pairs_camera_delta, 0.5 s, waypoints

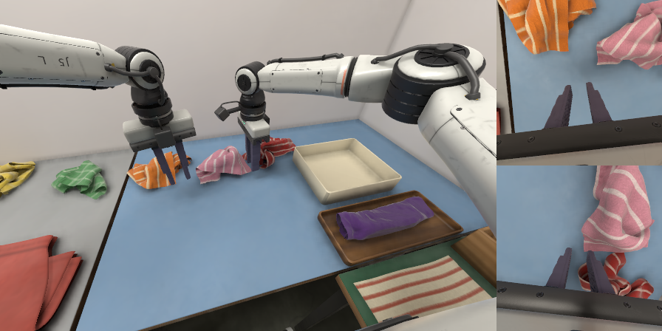R 15 -8 585, 2 74 67, -34 -63 70, 31. L -184 28 477, 0 74 67, 88 -33 36, 29. Base. Head -15 42. Camera 438, 0 -74 -67

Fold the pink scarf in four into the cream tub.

R: position x=-17 y=+14 z=+36 rotation rx=-0.3 ry=-6.3 rz=-3.3 | L: position x=+0 y=+0 z=+0 | base forward=+0 left=+0 turn_left=+0.0 | head pan=-0.1 tilt=+0.0
